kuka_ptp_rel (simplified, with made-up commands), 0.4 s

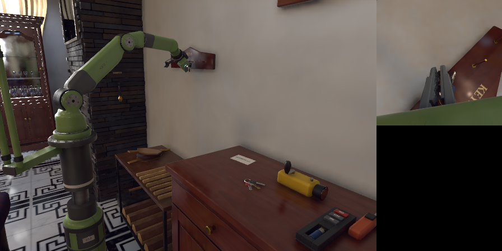R joints -59 45 50 20 41 -7, 305 641 1169, 15 82 -56, -67 50 55, 8. Camera 605 -741 1216, -20 94 -26, 98 20 1

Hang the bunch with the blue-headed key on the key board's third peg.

PTP_REL {A1 0.06, A2 0.70, A3 -0.42, A4 0.34, A5 -0.25, A6 -0.28}
GRIP(0.4)
